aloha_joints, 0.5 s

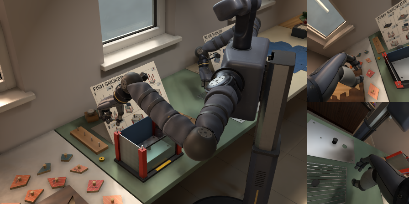R joints 63 94 -97 112 116 -74 -125, 242 -401 79, 2 4 -100, -62 78 2, 32, tips 15 23 124, 24 70 126, 6 70 125, -10 40 66, -21 39 59. L joints 58 93 -42 123 86 -69 23, 441 380 331, -1 0 -100, -99 17 1, 22, tips 15 -28 124, 24 -66 125, 7 -66 125, -10 -40 66, -22 -39 60. Torso joints 759. Base. Camera -74 1307 1062, 30 -79 -53, -94 -35 -1
[1.020, 1.618, -0.732, 2.146, 1.508, -1.207, 0.405, 0.23, 0.015, -0.028, 0.124, 0.024, -0.066, 0.125, 0.007, -0.066, 0.125, -0.010, -0.040, 0.066, -0.022, -0.039, 0.060, 1.106, 1.648, -1.697, 1.954, 2.032, -1.283, -2.174, 0.33, 0.015, 0.023, 0.124, 0.024, 0.070, 0.126, 0.006, 0.070, 0.125, -0.010, 0.040, 0.066, -0.021, 0.039, 0.059, 0.759, 0.000, 0.000, 0.000]

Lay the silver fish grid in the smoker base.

[1.022, 1.617, -0.730, 2.145, 1.508, -1.211, 0.404, 0.23, 0.015, -0.028, 0.124, 0.024, -0.065, 0.125, 0.007, -0.066, 0.125, -0.010, -0.040, 0.066, -0.021, -0.039, 0.060, 1.136, 1.723, -1.800, 1.721, 2.073, -1.353, -2.411, 0.33, 0.015, 0.023, 0.124, 0.024, 0.070, 0.125, 0.006, 0.070, 0.125, -0.010, 0.040, 0.066, -0.021, 0.039, 0.060, 0.758, 0.000, 0.000, 0.000]
